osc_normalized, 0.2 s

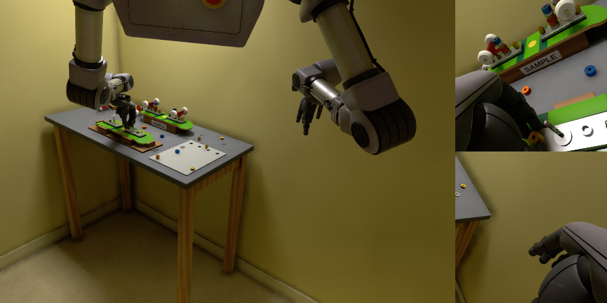R 306 -329 1006, 0 0 -100, 100 0 0, 96, tips 15 -12 123, 26 105 124, 5 106 125, -16 106 122, -40 102 103. L 523 365 848, -1 0 -100, -98 19 1, 16, tips 16 -31 124, 22 -63 126, 5 -62 125, -12 -41 57, -27 -38 53. Base. Camera -693 -130 1348, 90 4 -43, 9 -99 8

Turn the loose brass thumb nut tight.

[0.000, 0.000, 0.000, 0.000, 0.000, 0.000, -1.00, 0.000, 0.000, 0.000, 0.000, 0.000, 0.000, 0.000, 0.000, 0.000, 0.000, 0.000, 0.000, 0.000, 0.000, 0.000, 0.003, -0.001, 0.006, 0.006, 0.001, 0.624, 0.66, 0.000, 0.000, 0.000, 0.002, 0.009, -0.006, 0.000, 0.000, 0.000, -0.001, 0.007, 0.040, -0.001, 0.010, 0.035, 0.000, 0.000, 0.000]
